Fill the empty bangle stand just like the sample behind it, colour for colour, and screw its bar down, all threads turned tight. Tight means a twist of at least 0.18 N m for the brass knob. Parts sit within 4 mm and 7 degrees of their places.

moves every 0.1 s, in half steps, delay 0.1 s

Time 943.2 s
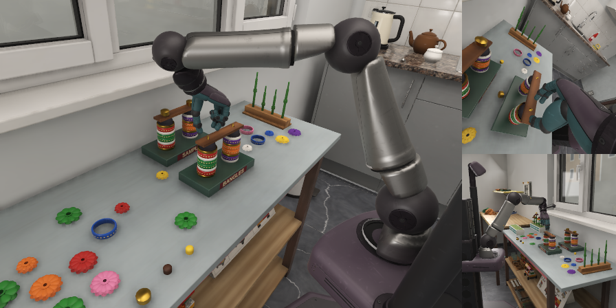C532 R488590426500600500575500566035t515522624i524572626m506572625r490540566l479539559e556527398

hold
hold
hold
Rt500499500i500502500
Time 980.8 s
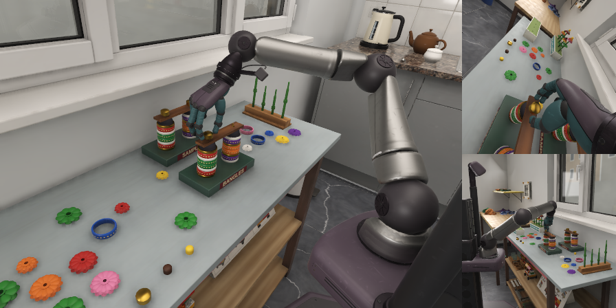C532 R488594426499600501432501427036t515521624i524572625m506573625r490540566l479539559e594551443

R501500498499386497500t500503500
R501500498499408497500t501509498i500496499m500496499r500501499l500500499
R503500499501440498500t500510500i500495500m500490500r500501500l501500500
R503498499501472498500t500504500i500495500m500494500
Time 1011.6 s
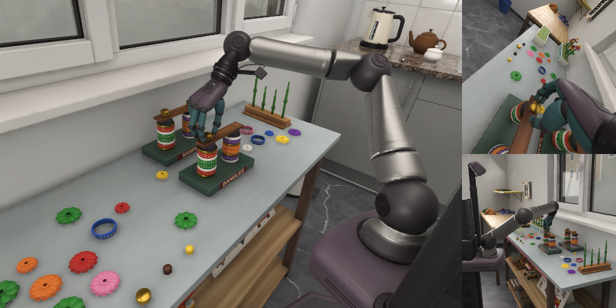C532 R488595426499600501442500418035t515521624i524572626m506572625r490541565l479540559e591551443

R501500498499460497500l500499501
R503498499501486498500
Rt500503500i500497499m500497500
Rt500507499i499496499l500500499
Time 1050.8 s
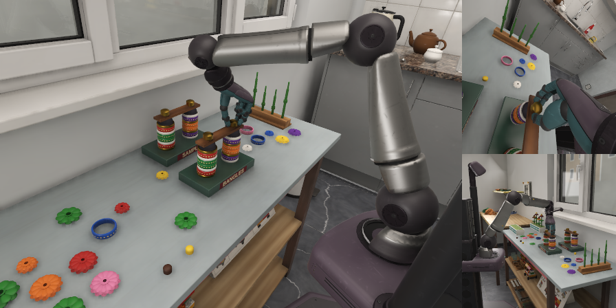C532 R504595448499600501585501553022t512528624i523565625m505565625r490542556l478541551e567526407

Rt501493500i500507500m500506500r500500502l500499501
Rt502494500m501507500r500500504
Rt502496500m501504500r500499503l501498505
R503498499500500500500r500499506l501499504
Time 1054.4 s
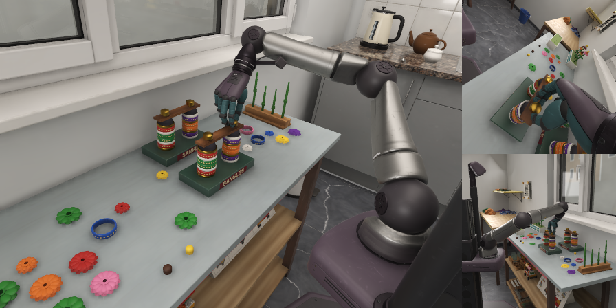C532 R504595448501600501443501418021t514528624i524565625m506564625r490540564l479539558e598556446

R501498498499628502500t503518495i498490497m499491497r500500497l501501498
R501496496499628502500m500492497l501501498
R501496496501628503500r500500497l501501498
R501498498501626503500r500500497l500500498
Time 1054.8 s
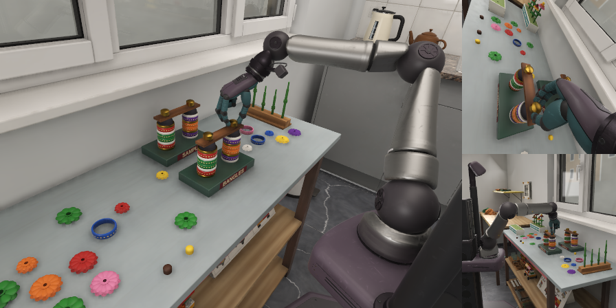C532 R505595448501600500402501479020t514529624i524565625m506563625r490540561l479540555e613540433

R501500498501624503500
R501500498501624503500t505518494r500501497l500500498
R501498498501618503500
R501496498501612503500
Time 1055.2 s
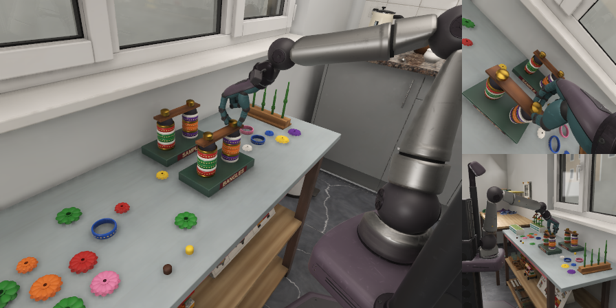C532 R505595448501600500414501550019t514529624i523564625m506563624r490541558l479540553e607518402

R501496498501606503500t505518495r500501499l500501499e444486441
R501496498503606503500
R498496499504610501500
R498496499504616501500r499501499l500501499
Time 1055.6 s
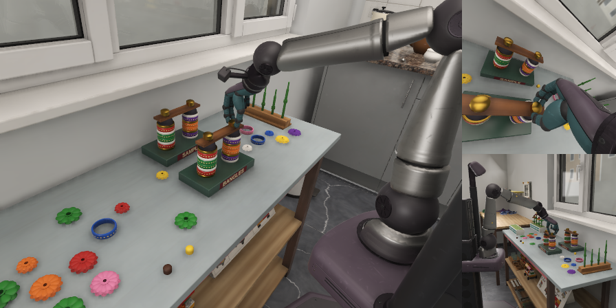C532 R505595448500600499460501592019t514529624i524564625m506563625r490542557l478541552e595514388

R497496501503622499500
R497496501503626499500e409536571
R497496501503626499500
R500496500503628499500
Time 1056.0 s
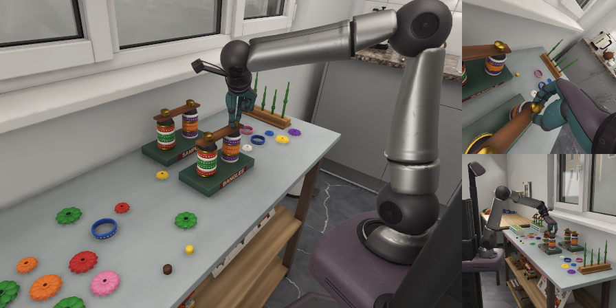C532 R505595448499600499531501595020t514528624i523564625m506563625r490542556l478542551e583517396

R500496500503624499500t504515496i499493498m500495498e403554556
R500496500501598498500t502506499i500497499m500498499
R500496500501566498500t500499500i500501500m500501500
R502496501501534498500t501497500i500503500m500502500
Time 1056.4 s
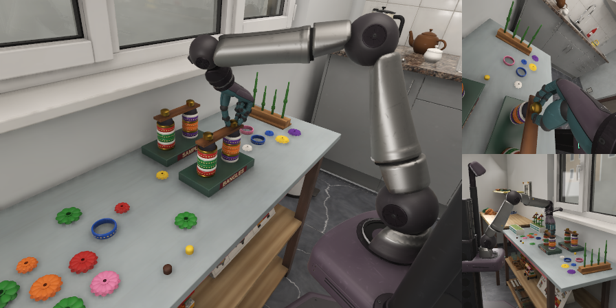C532 R504595448499600500583500556021t513528624i524565625m506565625r490542556l478542551e568525406

Rt501495500i500505500m500504500
R503498499500504500500t502493500i500507500m500507500r500498503l500500502
Rt501495500i500505500r500498506l501498505
Rt501498500r500498506l501497506
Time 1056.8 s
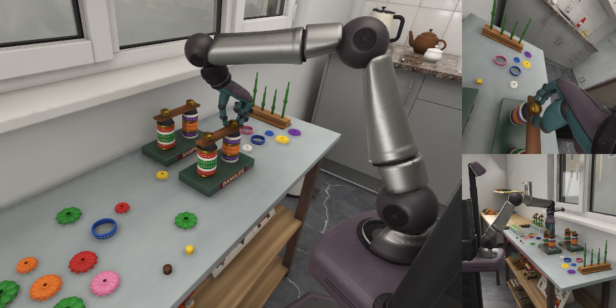C532 R504595448500600501588500548033t514522624i524571625m506570625r490541557l478542552e565527408

Rm500501500r500500503l500499503
R503498499500482500500r500500502l500500502
R502498501500442500500r500500502l500500502
R503498499500404500500
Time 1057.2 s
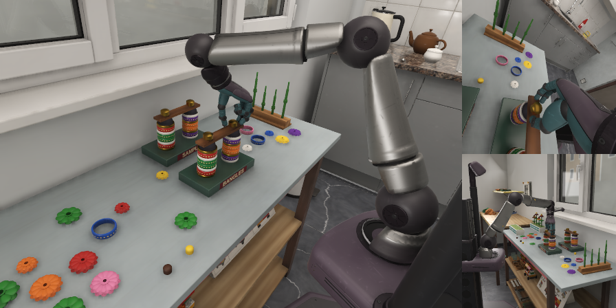C532 R504595448500600500585500552036t515521624i524572625m506573625r490540562l478540557e565527407

R504498499500382500500r500500502
R504498499500374500500r500500502l501500501e600452447
R503498499502372501500
R503498499502372501500
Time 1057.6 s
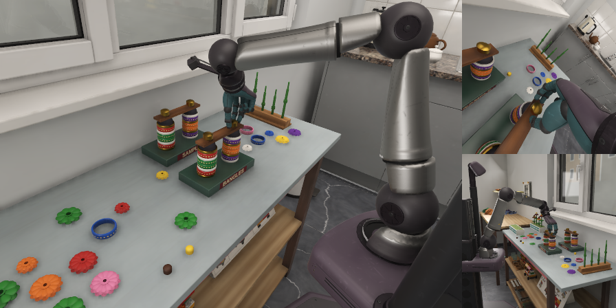C532 R504595448500600500533500594036t515521624i524572625m506573625r490540565l479540559e578519400

R503498497502374501500r500500501l500499501
R503498499502380501500
R503498499502388501500e555490468
R502496501499396502500
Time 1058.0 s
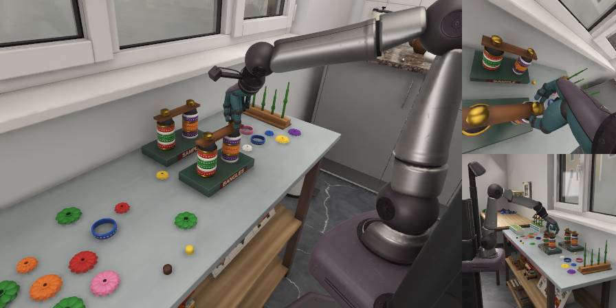C532 R505595448501600500461501592036t515521624i524572625m506573625r490540566l479539560e593514389

R501496503499398502500
R501496503499398502500e566526587
R501496503499394504500
R501494503499386504500
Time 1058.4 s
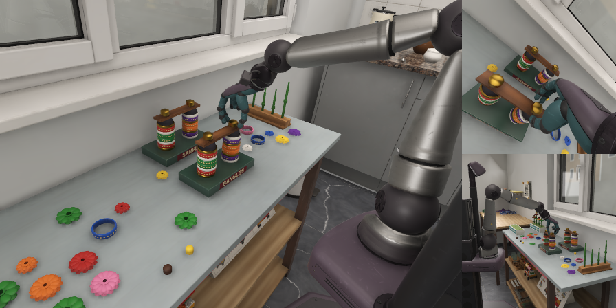C532 R504595448502600501415501552036t515521624i524572625m506573625r490540566l479539560e601515393

R503492503499378504500
R504494501499374502500
R504496501499372502500
R502500501497372501500
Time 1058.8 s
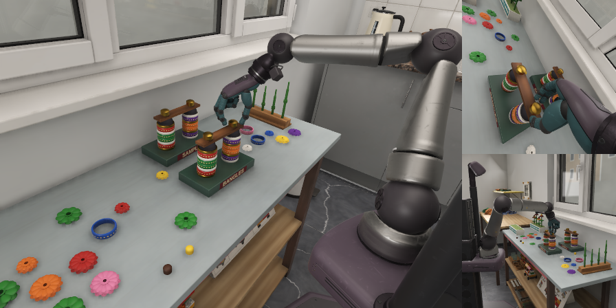C532 R505594448501600501401501483036t515521624i524572625m506573625r490540566l479539560e614531423

R500500500498372499500
R501502498498372499500e394600583
R501502498501380498500t500501500
R501502498501402498500t501506499i500497499m500497499r500500499l500500499
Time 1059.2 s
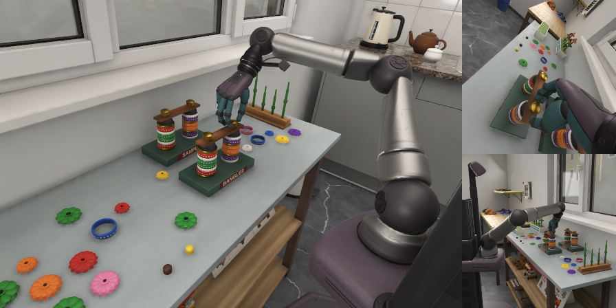C532 R505594448499600501440500420036t515521624i524572625m506573625r490540566l479539560e604551443

R501500498501430498500t500508500i500492500m500492500r500501500l501500500
Rt500501500i500499500m500499500r500501500
R503498499501492498500t500506499i499497500m500497499r500500499l500501499
R503498499500514500500t501513497i499495499m500495498r500500497l500500497
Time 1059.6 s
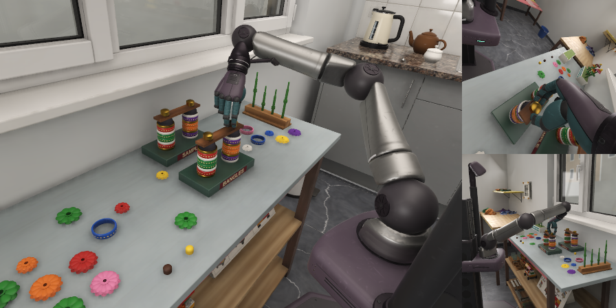C532 R504595448499600501475500403027t515526624i524568625m506569625r490541566l479539560e590558447

R503498499500538500500t502518495i499491498m500491497l501500497
R503498499500572500500m500493498r500500497l501501497e574472487
R501496496500602500500t502516496i499492498r500500497l501501497
R501496496499620502500
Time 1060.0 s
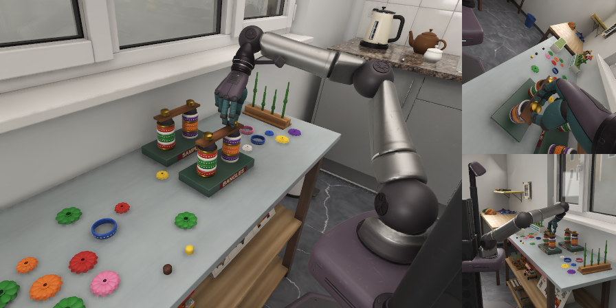C532 R505595448500600501450501414020t515530623i524566625m506565624r490540562l479540556e596556446

R501498496499626502500i499492498m500494499r500500497l500500498
R501498496499626502500t503516495l500500498
R499498497499626502500r500501497l500500498
R499498497501626503500e504372343
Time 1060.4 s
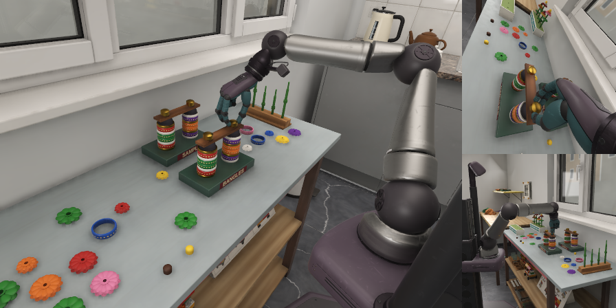C532 R505595448501600500405501470020t514529624i524565625m506565624r490540559l479540553e612541434

R499500497501626503500t504517495r500501498l500501498
R499500497501624503500
R499500497501622503500
R499498497501614503500t505517494r500501499l500501499
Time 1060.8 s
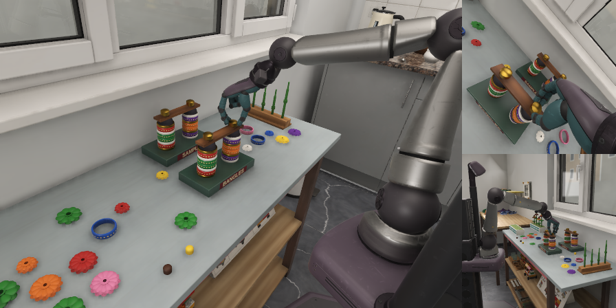C532 R505595448501600500409501542020t514529624i524565625m506564624r490541557l478541551e608520405

R501496498501608503500
R500496500502606501500
R498496499502608501500e454506512
R497496501504612501500
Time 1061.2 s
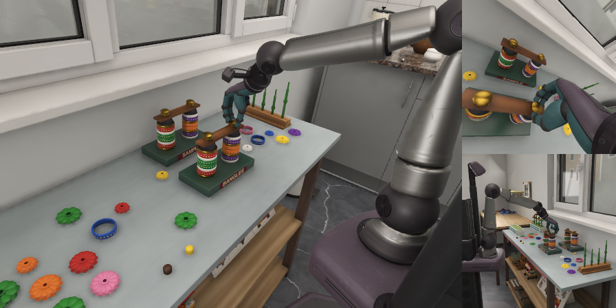C532 R505595448500600499453501589020t514530623i524565625m506564624r490542556l478542550e596513387

R497496501504618501500
R497496501503624499500
R497496501503626499500
R499498502501628498500e397546569
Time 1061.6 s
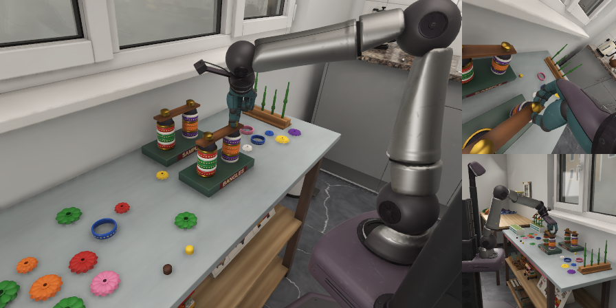C532 R505595448499600499522501598020t514529623i524565625m506564624r490542556l478542550e585516394

R499498502501628498500t506517495r499501499
R499498502501612498500t503509498i499496499m500497499r500501500
R501496503501582498500t500501500i500499500m500499500r500499500
R501496503501548498500t500498500i500502500m500502500r500499500
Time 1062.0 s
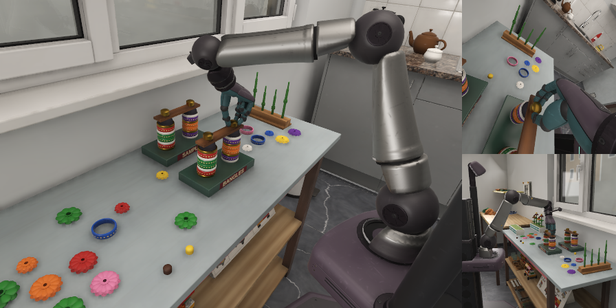C532 R504595448499600500580501560021t513529623i524565625m506565625r490543556l478542550e569524405

R502496501501524498500t501496500i500504500m500504500
Rt502495500i500506500m500506500r500499502l500499501
Rt502495500m500506500r500499506l501497503
R503498499r500499505l500499504
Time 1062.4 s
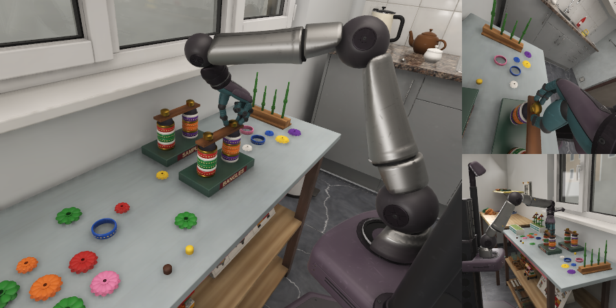C532 R504595448500600501588500547031t514524624i524570625m506570625r490541557l478541551e564527407

Ri500501500l500499503
R503498499500494500500r500500502l500499506
R502498501500462500500r500500502
R502498501499420502500r500500502l501500504e558466477
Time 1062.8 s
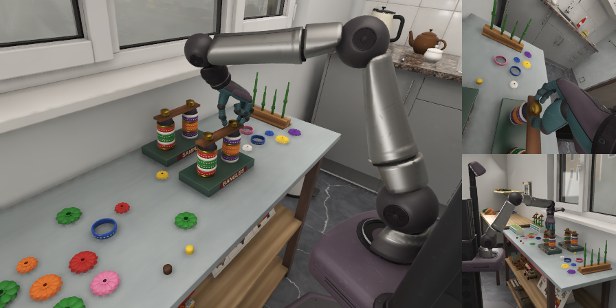C532 R504595448500600501587500549035t515521624i524572625m506573625r490540562l478539557e564527407

R503498499499390502500t500500501r500500502
R505498497500376500500r500500502
R503498497503374499500r500500502
R503498499503372499500r500500502
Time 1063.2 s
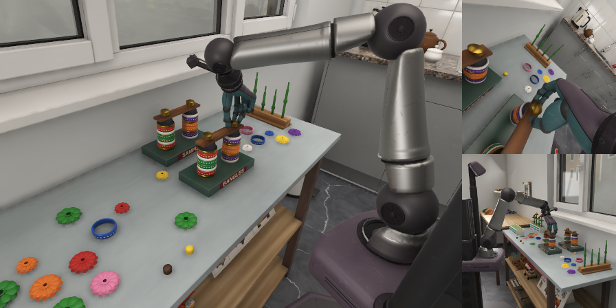C532 R504595448500600500542500591036t515521624i524572625m506573625r490540565l479539559e576520401

R503498499500374500500
R503498499500376500500e578478442
R503498499499384502500
R503498499501392503500
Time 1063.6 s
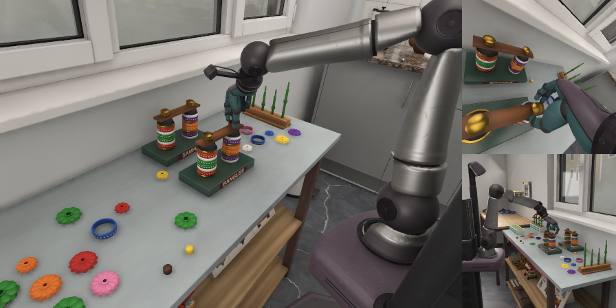C532 R504595448501600499469501595036t515521625i524572625m506573625r490540566l479539559e591514390

R502498501501398503500
R501498503501400503500e556514554
R501496503499400502500
R503494503499394504500
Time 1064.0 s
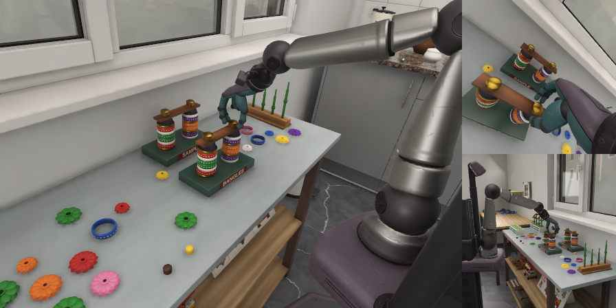C532 R504596447502600501420501559036t515521625i524572625m506573625r490540566l479539559e599514390

R501492503499384504500
R503492503499376504500
R503494503499372502500
R502498501499372502500
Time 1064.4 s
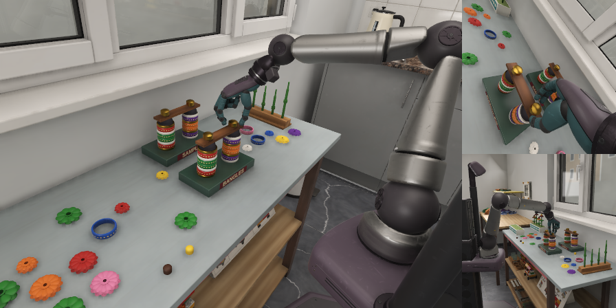C532 R504594448500600501400501495036t515521625i524572625m506573625r490540566l479539559e612527417

R501500498498372499500e444626631
R501502498498372499500
R503502499501374498500t500503500i500499501m500499501
R503502499501388498500t500504499i500499500m500499500
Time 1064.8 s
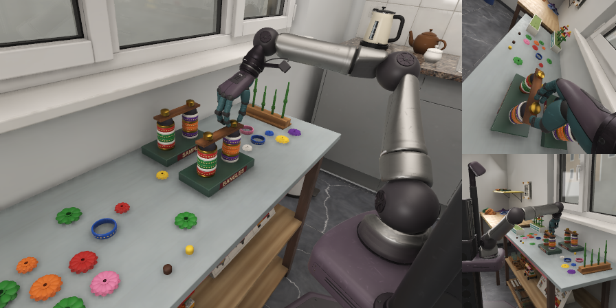C532 R505594448499600501431500427035t515521625i524572625m506573625r490540566l479539559e606548441

R501500498501412498500t500502500i500499500
R501498498499444497500t500505500i500494500m500490500
R501498498501476498500i500495500
R503498499501502498500t500504500i500495500m500495500
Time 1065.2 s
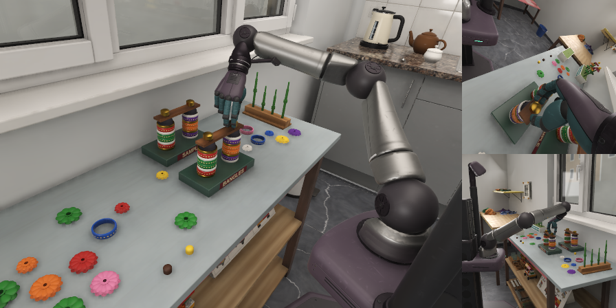C532 R504595448500600500474500403027t515526624i524568626m506567625r490540566l479539559e591557447

R503498499500520500500i500495500
R503498499500552500500t500505499i500497500m500498499e552482494
R503498499500586500500t501510497i499496498m500494498r500500497l500500498
R503498499500612500500t502510497
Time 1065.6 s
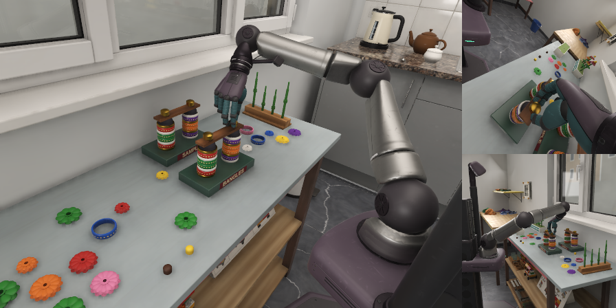C532 R504595448500600501458501409022t514527625i524565626m506565625r490540566l479539559e593556446

R503498499499622502500t503510497i499496498r500500497l501500497
R501498498499626502500t503511497i499495499m500494498r500500497
R501498496499626502500t503512497i499494499r500500497l501501498
R501498496501628503500r500500497l500500498
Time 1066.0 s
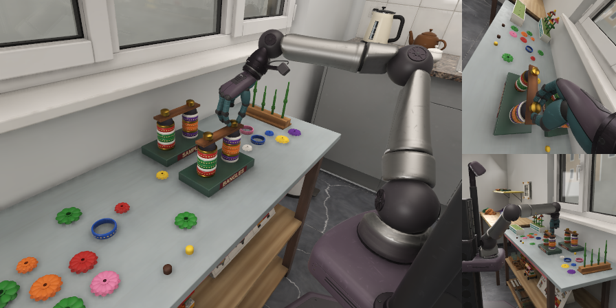C532 R505595448501600500409501459021t514528624i524565625m506564625r490540562l479539556e610543436

R501498496501628503500r500500497l500500498
R501500498501624503500l500500498
R501500498501620503500r500501497l500501498e420410315
R501500498502614501500
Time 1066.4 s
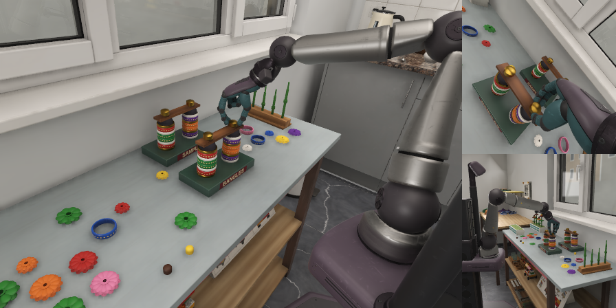C532 R505595448501600500405501532021t514528624i524565625m506563625r491540559l479540554e610521409

R501498498502608501500
R499496497501602503500r499501499l500501498
R499496497501604503500
R499496497502608501500e456506519
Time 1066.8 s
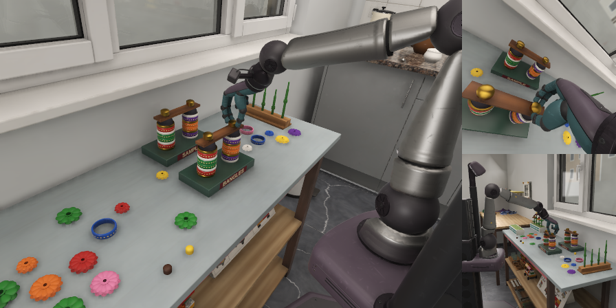C532 R505595448501600499443501582021t514528624i524565625m506563625r490541557l478541552e597513387

R498498499504614501500t504512497r500501499
R498498499504620501500
R498496499504624501500
R498498499503626499500
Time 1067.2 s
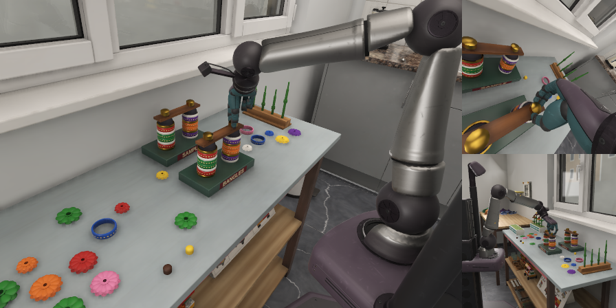C532 R505595448499600499507501600021t514528624i524565625m506564625r490542556l478541551e588515392

R498498499501628498500e398548567
R500498500501628498500
R500498500501608498500
R500498500501576498500
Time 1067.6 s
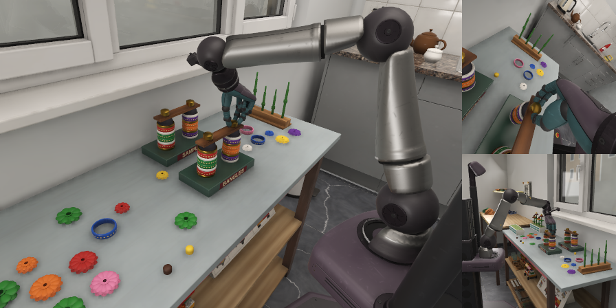C532 R505595448499600500573501569021t513528624i524564625m506564625r490542556l478541551e572522403

R500498500500542500500t506513497r500501500
hold
hold
R502498501500502500500
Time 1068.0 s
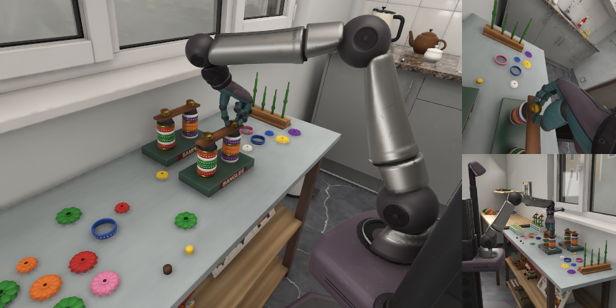C532 R505595448500600500588500548021t513529624i524564625m506564625r490543556l478541551e565527406

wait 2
Rt505509498i499497499m500495498
Rt501502500i500499500m500499500
Rt500499500i500501500m500501500
Rt500497500i500503500m500503500
Rt500495500i500506500m500506500
Rt501494500i500507500m500508500r500500503l501498503
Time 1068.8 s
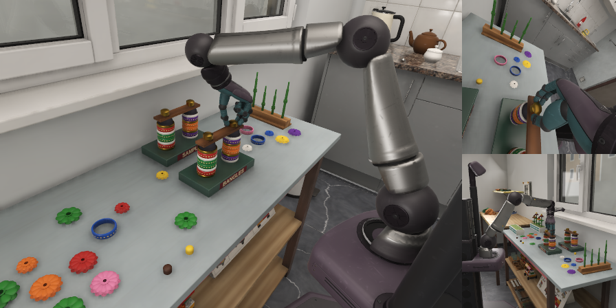C532 R504595448500600500588500547026t513526624i524567625m506567625r490543556l478541551e564527406

Rt502496500i500505500m500505500r500498506l500498505
Ri500502500r500499504l500499504
R503498499500492500500r500498506l500499505
R503498499500460500500
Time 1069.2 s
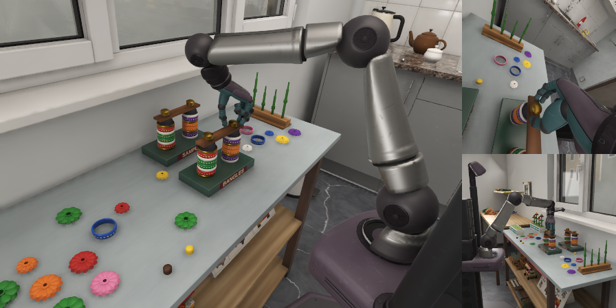C532 R504595448500600500588500548036t515521624i524572625m506573626r490542561l478540555e564527407

R503498499500426500500r500498503l501500504e552470475
R503496499500400500500r500500502
R503496499500392500500
R503498499502390501500r500500501
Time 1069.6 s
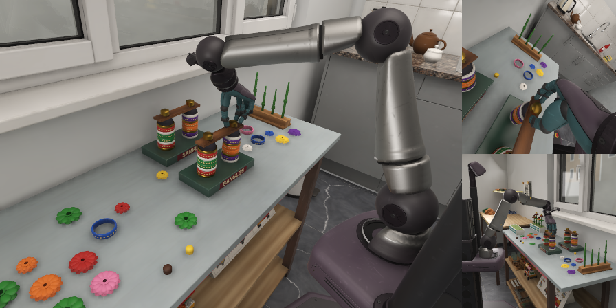C532 R504595448500600500560500580036t515521624i524572625m506573626r490540565l479539559e571523403

R503500497502398501500t500501500i500499500m500499500
R503502497502430501500t501509499i499496500m500495499r500500499l500500499
R504504495500464500500t500504500i500497500m500496500r499500500l500499500
R501504496t501511498i499494499m500494498r500500499l500500499
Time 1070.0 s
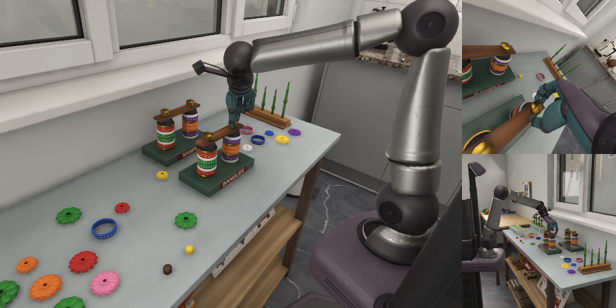C532 R505595448500600500511500599030t515525624i523570625m506570625r490540565l479539559e584516394

Rt500499500i500499500m500499500r500500501l500500501
Rm500501500
Rm500501501
Rt501512497i500494498m500494498r500500498l500500498
Rt502525492i499488497m500488496r500500497
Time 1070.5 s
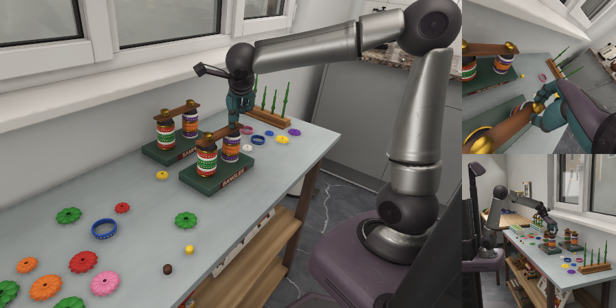C532 R504596447500600500508500600027t515526624i523568625m506569625r490540566l479539560e585516393

Rt499498501i500497500m500499500r500500501l501500500
Rt500506499i499497500m500496499r500500501l501500500
Rt502519494i499491498m500491497r500501498l500500498
Rt504531487i498486495m499486494r500500497l500500497
Rt503529488r500500497
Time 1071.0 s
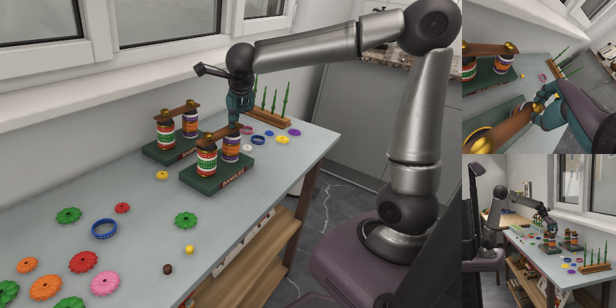C532 R504596447500600500508500600021t515529624i523565625m506566625r490540565l479539558e585516393

R504498501500504500500t503530488i498485495m499484494r500500497l501501498
R504496501502518501500l501501498e491504516
R504496501500532500500r500500497l501501498
R504496501500542500500t504530487r500500497l500500498
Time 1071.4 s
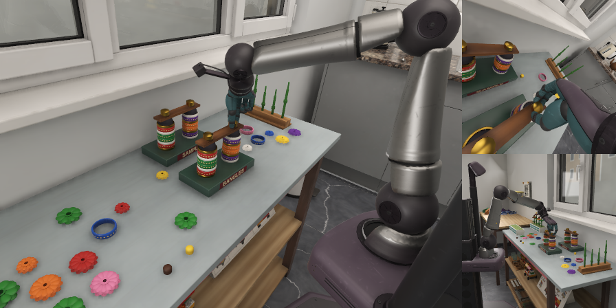C532 R504596447500600500511500599018t515531623i524564625m505565625r490541561l479540555e585516394

R504496501500546500500
R504496499500548500500r500501498l500500498
R504496499500548500500
R504498499500548500500
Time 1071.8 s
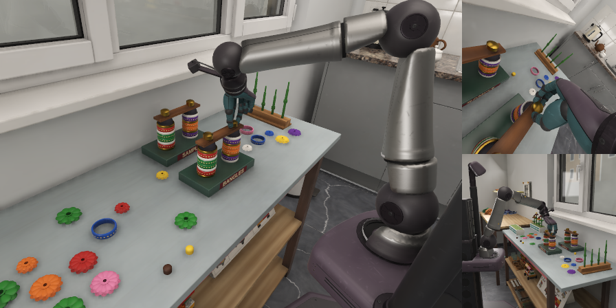C532 R504596448500600500536500593018t514531623i525563625m505565625r491541558l479540553e579518399

R504498501500548500500t506530487m501485493r499501499l500501499
R504498501500548500500
R504496501500548500500
R504496501500548500500t510530487r500501499l500501499
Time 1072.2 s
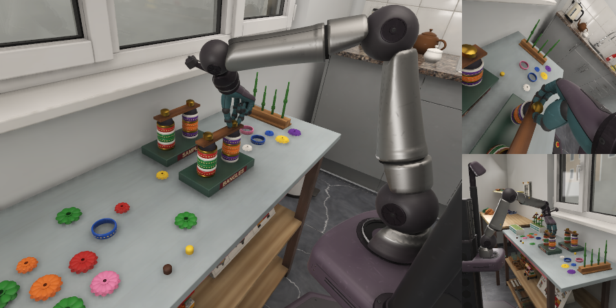C532 R504596448500600501560500580018t511531623i525563625m507565625r490542557l479541552e573522402

R504496501500548500500e466524525
R504496501500548500500t512531487m498483493r500501499
R506496502500544500500
R506496500500530500500t513531487
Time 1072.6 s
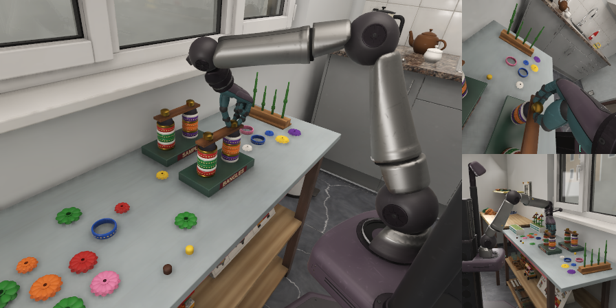C532 R504596448500600501580500560018t510531623i525562624m507566625r490543556l478542551e567525406

hold
R505496497t513531486m500483492
hold
hold
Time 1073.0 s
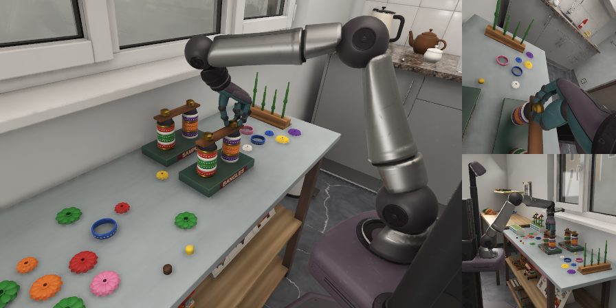C532 R504596449500600501587500549016t518531624i524560624m506565625r490543556l478542551e564527407

Rt504522492i498493498m499489496
Rt501506498i499498499m499496499
Rt499499500i500501500m500501500
Rt500497500i500503500m500503500
R503496497t500495500i500505500m500505500
Rt498492500i500510501m500508500r500499502l500499501
Rt497492500i499511501m500504500r500498506l501498505
